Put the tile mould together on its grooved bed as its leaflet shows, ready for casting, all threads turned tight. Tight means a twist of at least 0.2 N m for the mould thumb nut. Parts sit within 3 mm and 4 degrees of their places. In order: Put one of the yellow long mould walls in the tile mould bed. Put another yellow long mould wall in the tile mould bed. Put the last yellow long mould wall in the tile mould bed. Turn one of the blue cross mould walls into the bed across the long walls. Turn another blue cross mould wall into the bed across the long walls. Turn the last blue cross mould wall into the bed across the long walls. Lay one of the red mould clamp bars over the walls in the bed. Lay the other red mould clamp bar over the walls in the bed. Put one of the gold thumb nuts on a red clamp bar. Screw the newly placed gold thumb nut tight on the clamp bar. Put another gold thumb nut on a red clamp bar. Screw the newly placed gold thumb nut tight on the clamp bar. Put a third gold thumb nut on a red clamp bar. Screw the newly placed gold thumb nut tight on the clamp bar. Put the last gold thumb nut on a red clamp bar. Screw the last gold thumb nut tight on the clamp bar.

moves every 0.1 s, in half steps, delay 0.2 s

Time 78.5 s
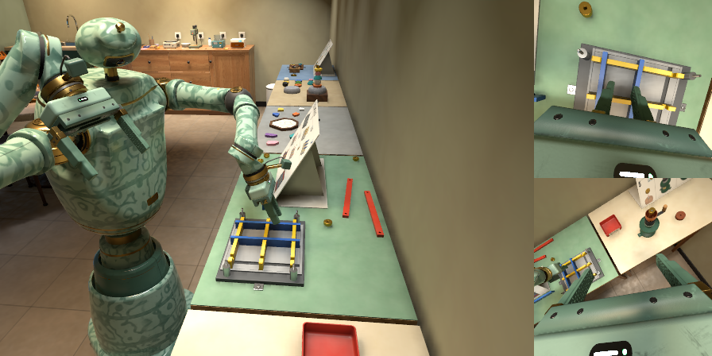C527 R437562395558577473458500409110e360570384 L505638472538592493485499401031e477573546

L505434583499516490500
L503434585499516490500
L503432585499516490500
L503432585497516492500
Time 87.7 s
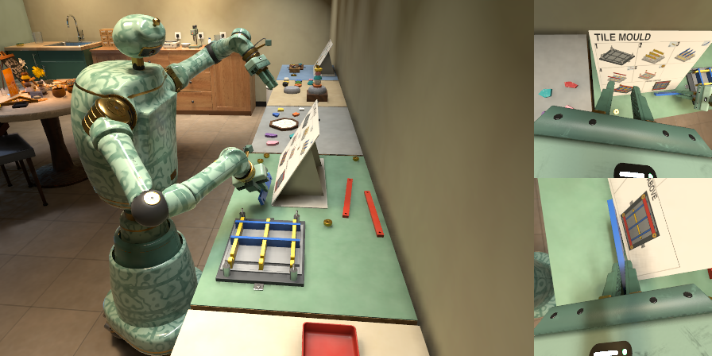C527 R494649528540575552591462484009e426615446 L506579611559577474459500409031e438556685

R473464441504534509500
R478470438504536509500
R482476435504536509500
R485480436504534509500
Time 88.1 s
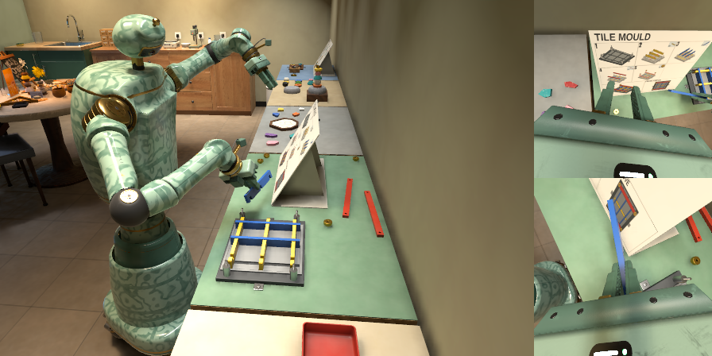C527 R488640515548577543586468461009e418609437 L505579611559577474459500409031e438556685

R489484436504534507500
R493490435504536507500
R498494435507536507500
R502500437507534507500
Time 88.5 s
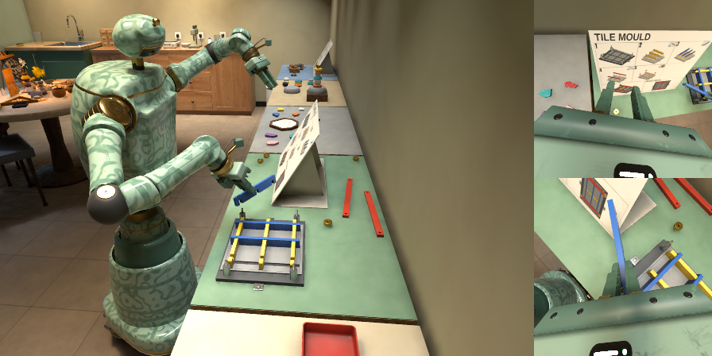C527 R485636500553579532575475438009e409603430 L505579611559577474459500409031e438556685

R506504436506534506500
R511506436506536506500
R511510436508536505500
R511512436507536503500
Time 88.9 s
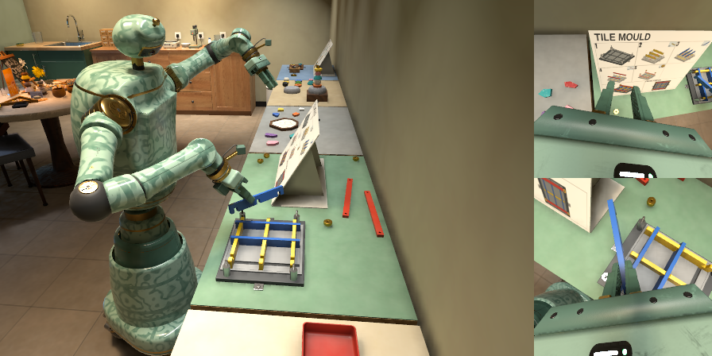C527 R486636486556580522556482419009e402598427 L505579611559577474459500409031e438556685

R510512434507534503500
R508510432509534503500
R507508431508536502500
R505506430508536502500
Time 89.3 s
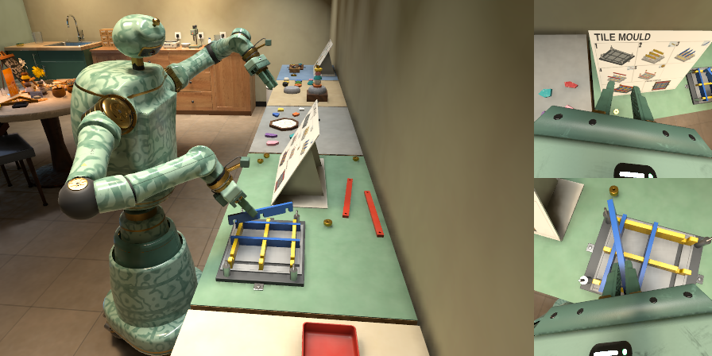C527 R489639471558581511533489406009e397596425 L505579611559577474459500409031e438556685

R501504428508534502500
R499504425508534502500
R496508424507532500500
R496512431506528498500
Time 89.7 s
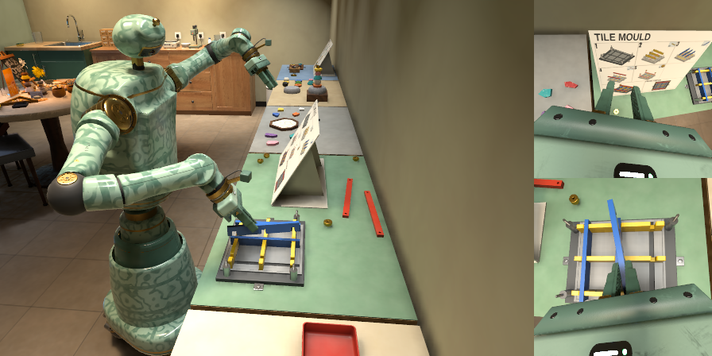C527 R489640456558581501507496400009e393592424 L505579611559577474459500409031e438556685

R497516454504518499500
R498520475502510499500
R498514489500504500500
hold
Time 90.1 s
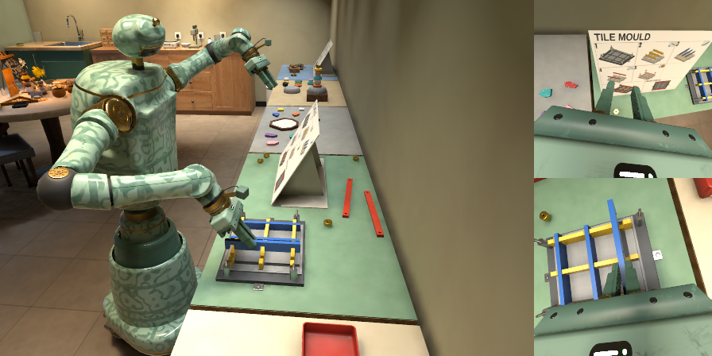C527 R489644443558581494490500401009e389588423 L505579611559577474459500409031e438556685

hold
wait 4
R500502500500498500500
R499506498
R498508497498498501500
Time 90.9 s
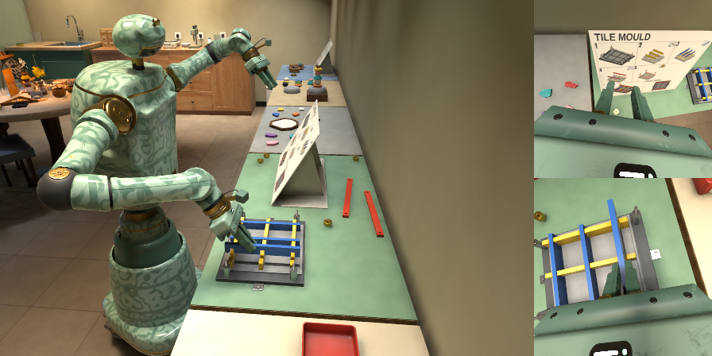C527 R489645442558581494489500401009e389589423 L505579611559577474459500409031e438556685

R499508498
R500508500
R499510498
R499510498
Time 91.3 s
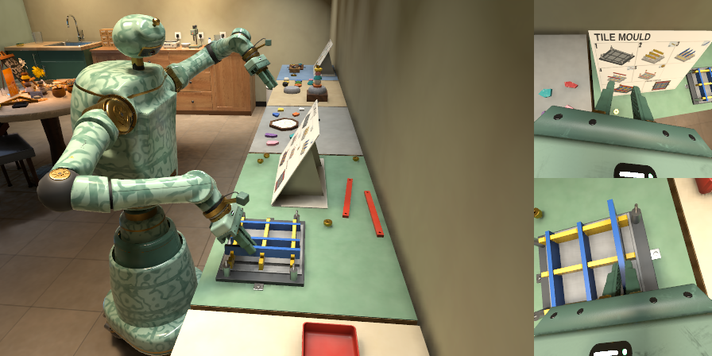C527 R489647442557582494490500400009e389589423 L505579611559577474459500409031e438556685

R498508501
R498508501
R500510500
R500510500
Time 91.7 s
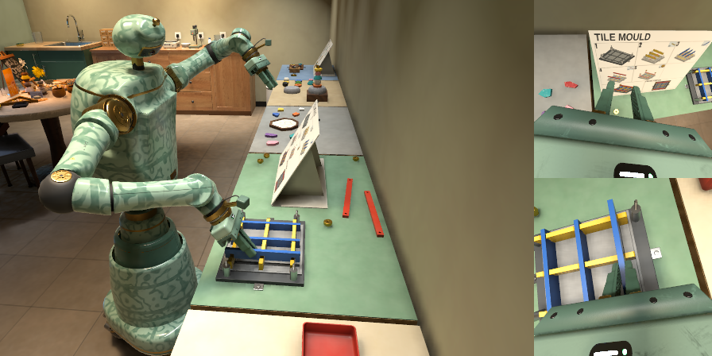C527 R489649442557582494490499400009e390590423 L505579611559577474459500409031e438556685

R500508500
R500508500
R500512500
R500500500500500500500
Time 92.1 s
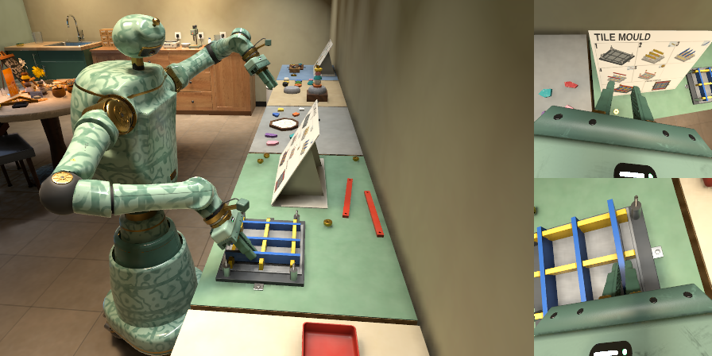C527 R489651442558581494490499400009e390591423 L505579611559577474459500409031e438556685

hold
hold
hold
hold
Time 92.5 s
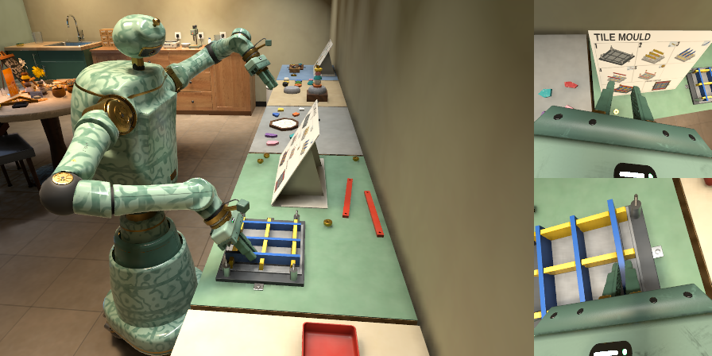C527 R489651442557582494490499400009e390591423 L506579611559577474459500409031e438556685

hold
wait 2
R501500502
R503502501
R503504501
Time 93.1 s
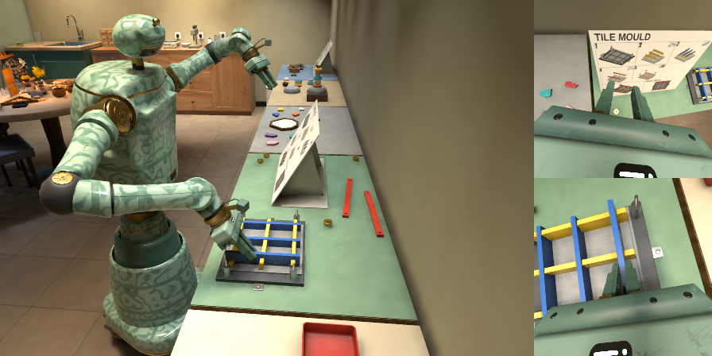C527 R489651442558581494490499400009e390591423 L505579611559577474459500409031e438556685

R503506501
hold
R504502499
R506502498
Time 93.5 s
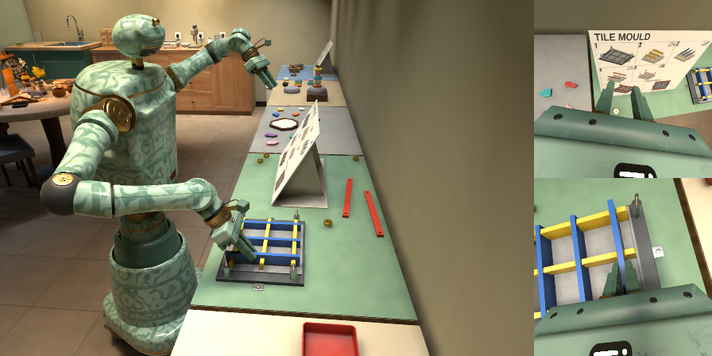C527 R489652442558582494490499400009e390592424 L505579611559577474459500409031e438556685

hold
R507504500
R509504499
hold
hold
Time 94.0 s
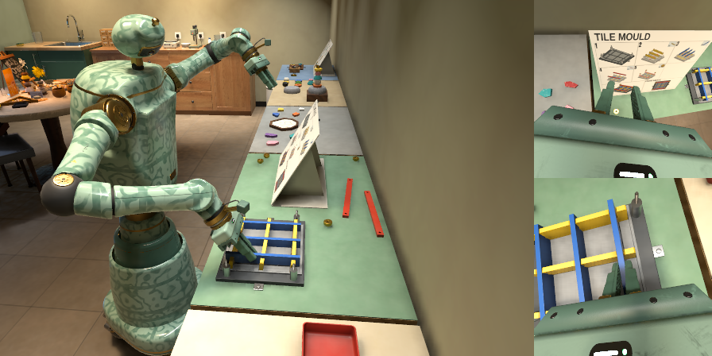C527 R489652442557582494490499400009e390593424 L505579611559577474459500409031e438556685

hold
R509504499
R509508499
R509510499
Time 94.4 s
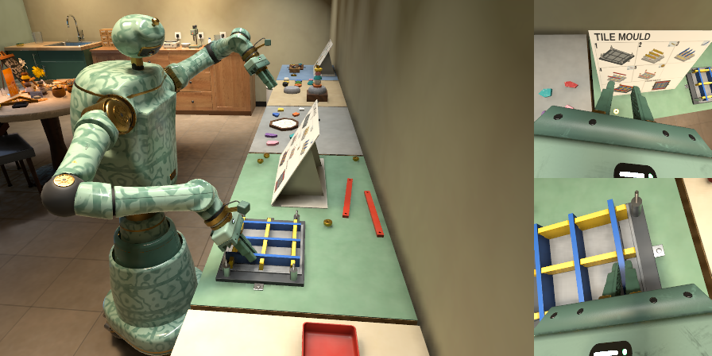C527 R489653442557582494490499400009e390593424 L505579611559577474459500409031e438556685

R509512499
R511514498
R511516498
R502502499
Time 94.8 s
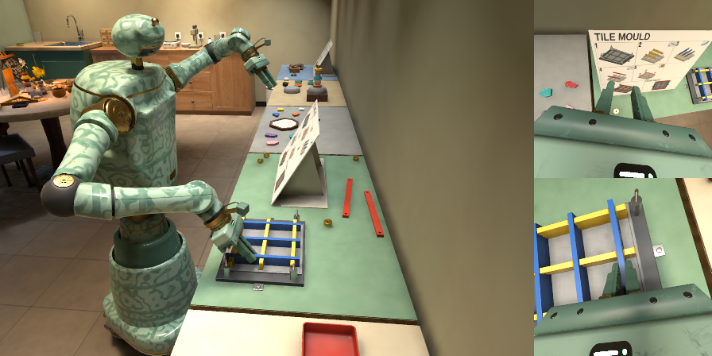C527 R488654442558581494490499400009e390593424 L505579611559576474459500409031e438556685

hold
hold
hold
hold
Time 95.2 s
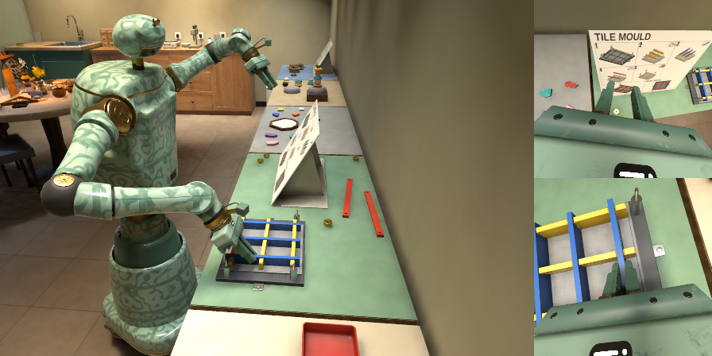C527 R488654442558581494490499400009e390593424 L506579611559577474459500409031e438556685

hold
R504500499500500500521
R504498499
R500484500
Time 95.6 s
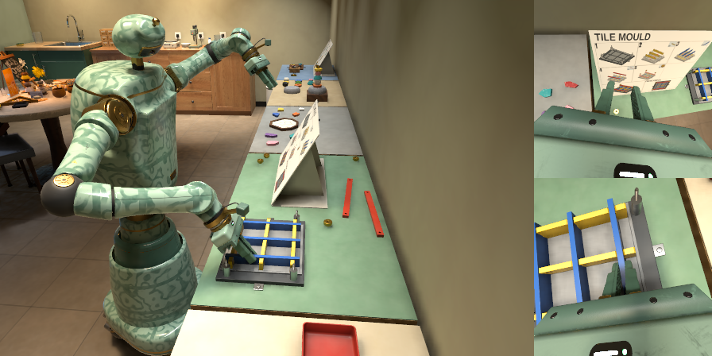C527 R489654442558581494490499400014e390593424 L505579611559577474459500409031e438556685

R498466501500500500512
R498446501
R498436501
R498444501
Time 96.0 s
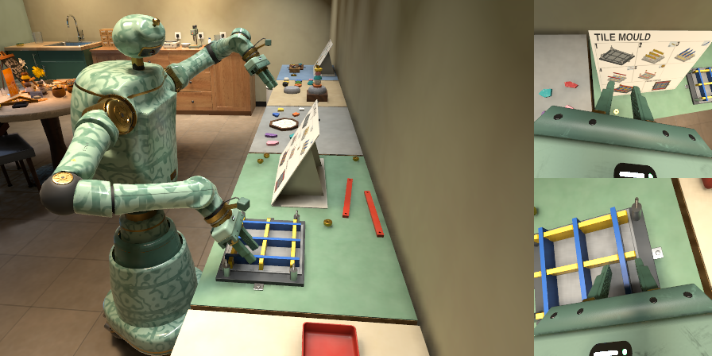C527 R489649442558581494490499401042e390591423 L505579611559577474459500409031e438556685

R498460501
R497480499
R499494498
hold
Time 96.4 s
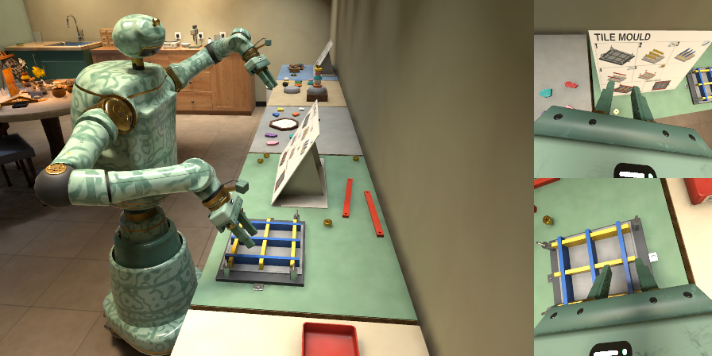C527 R489638442558581494490499401042e389586422 L505579611559577474459500409031e438556685

hold
hold
B502498501
B506494504
B510490507
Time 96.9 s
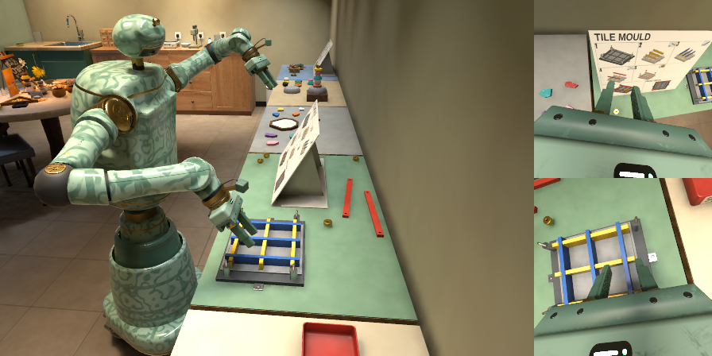C527 R489638442558581494490499401042e389586422 L505579611559577474459500409031e438556685

B513487510
B516483512
B520480514
B523478517
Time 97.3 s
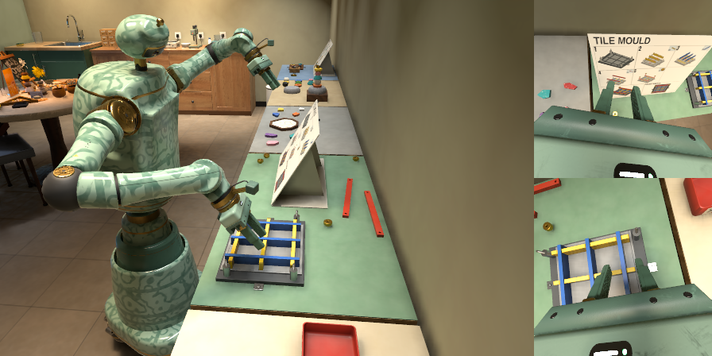C527 R496638440558581495492499400042e395586418 L509579609559577476462500408031e439556682

B525475518
B527473519
B528473520
B528473521
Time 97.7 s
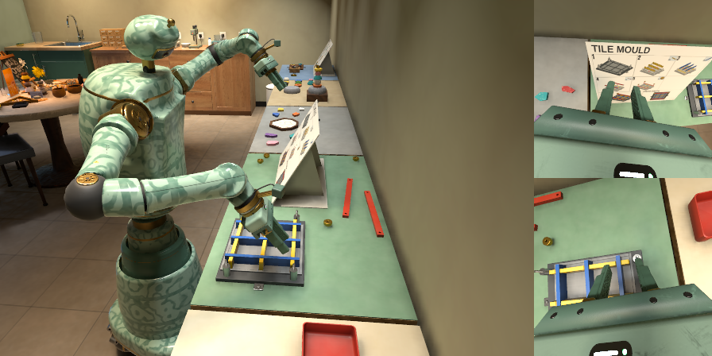C527 R512638435558581498498499400042e411586409 L515579604561577479466500406031e442556674

B528473521
B527473519
B525474518
B523477517
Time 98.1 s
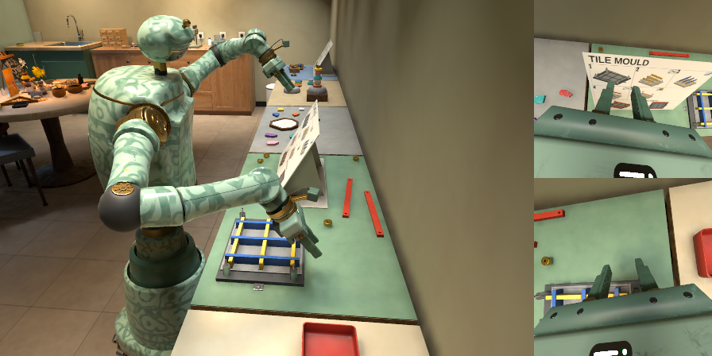C527 R531638431558582502504499400042e432586399 L523579600562577483472500404031e446556666

B521479515
B518482513
B514486511
B510490508
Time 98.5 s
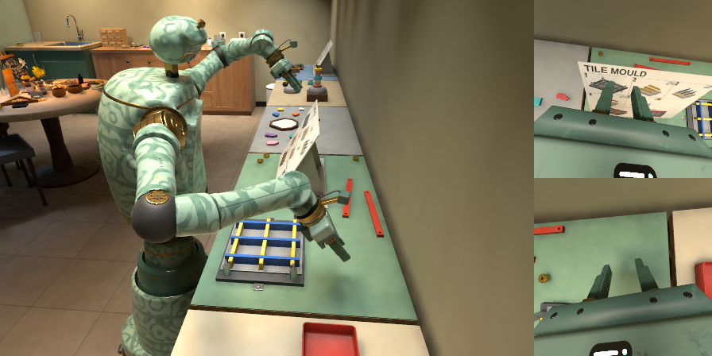C527 R546638428558582505509499400042e449586391 L530579597563577486477500403031e449556658

B507493504
hold
hold
hold
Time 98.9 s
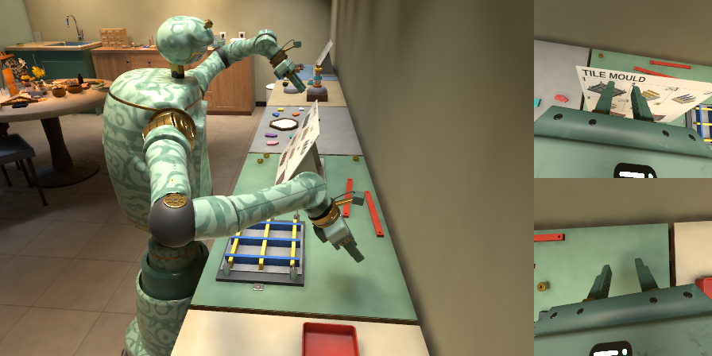C527 R552638427558582506511499401042e458586387 L533579596563577487479500402031e451556654

hold
hold
R504502522500494500500
R507504547500486500500
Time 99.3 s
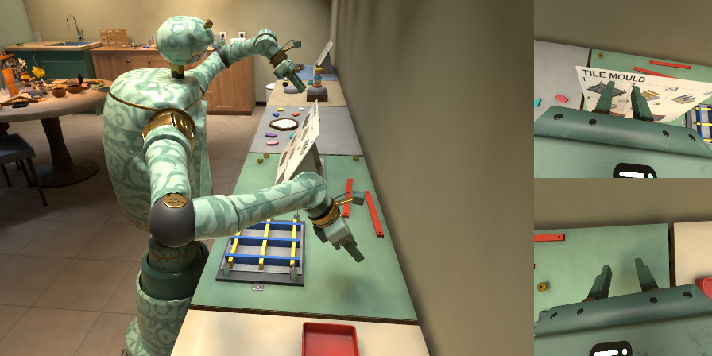C527 R552638427558582506511499401042e458586387 L533579596563577487479500402031e452556654

R514508574499478498500
R517510594501470497500
R518508602501464497500
R516508603499462498500
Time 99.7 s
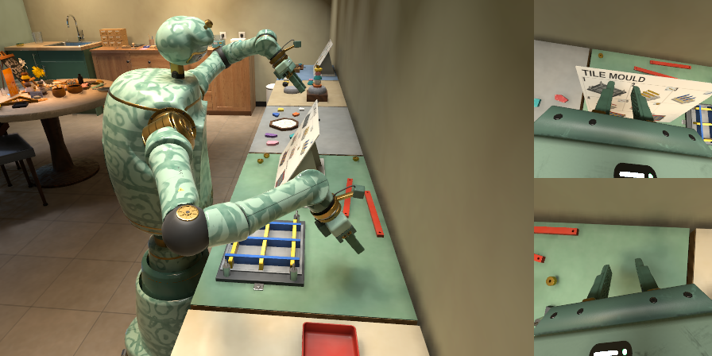C527 R554640440557581513524499403042e462593390 L533579596563577487479500402031e452556654

R516510601500462500500
R515510595502462499500
R515508593501462497500
R512508592501462497500
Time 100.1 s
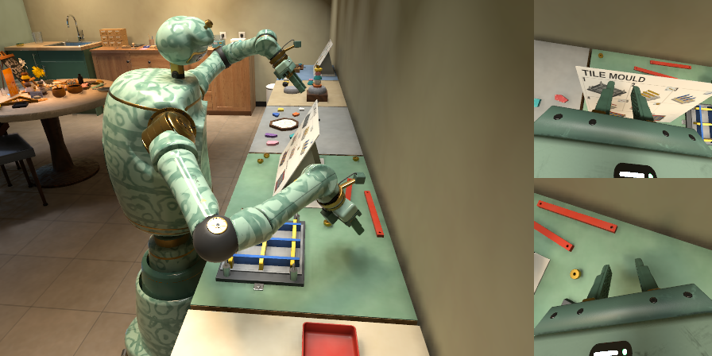C527 R558642462551581529550499414042e474604398 L533579596563577487479501402031e452556654

R512508592502464499500
R514508591502464499500
R513508594502462499500
R513508594504462499500
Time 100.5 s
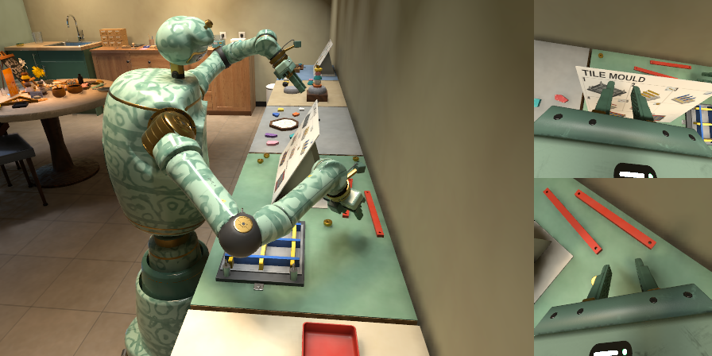C527 R561644483541580543573500431042e485610409 L533579596563577487479501402031e452556654

R513508596504464499500
R512510598502464499500
R513510600502464499500
R513508594501468497500
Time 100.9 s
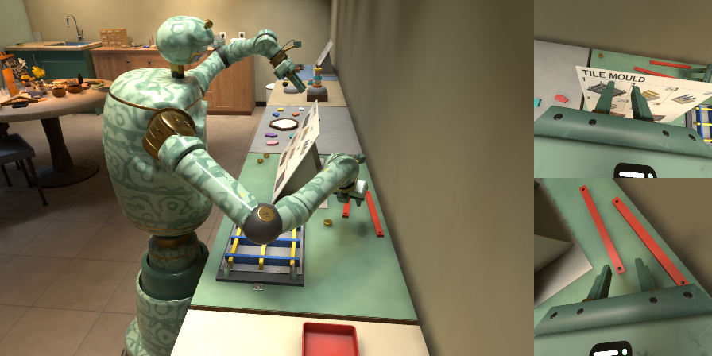C527 R564647504527579554589500455042e496612423 L533579596563577487479501402031e452556654

R509506574501478497500
R505504547502486499500
R502502523
R502498506
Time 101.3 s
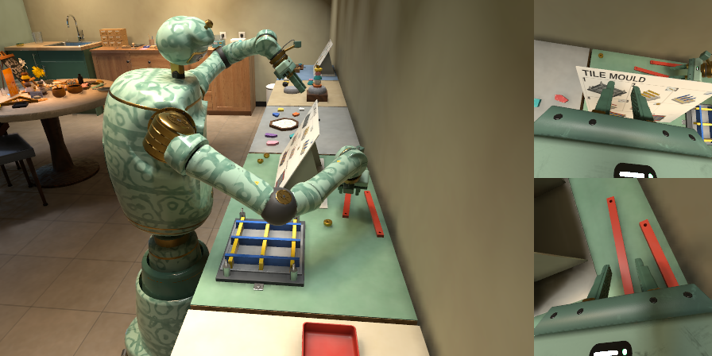C527 R567649522515579560597500475042e505611440 L533579596563577487479500402031e452556654

hold
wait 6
R499500498
hold
hold
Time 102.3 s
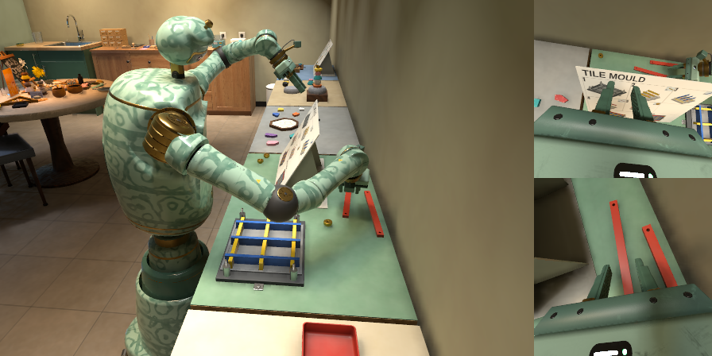C527 R567649524515579560597500477042e506611443 L533579596563577487479500402031e452556654

hold
R502512510
R502526523498502501500
R505538530
R506540532
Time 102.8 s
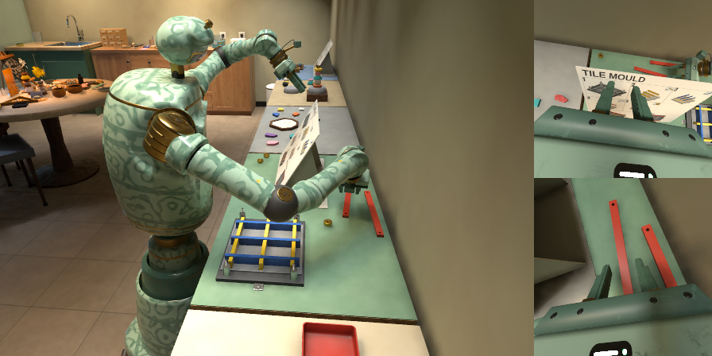C527 R567650525515579560597500477042e506611443 L533579596563577487479500402031e452556654

R504536526
R503524518
R502512510
hold
